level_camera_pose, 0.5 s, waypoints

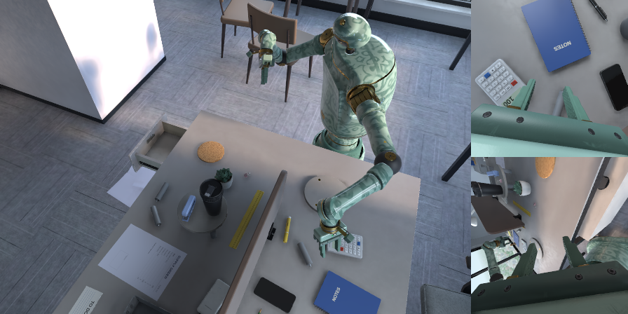R 139 1056 1326, -6 69 -73, -9 72 69, 50. L 350 1186 490, 14 93 -33, -93 1 -38, 53. Base. Camera 2053, 0 78 62, 100 1 0
R535764582494569427491572569050 L587797373514593467407501462053 B500500500

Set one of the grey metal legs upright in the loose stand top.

R535764581493568427490572569050 L587805375515593467408501462053
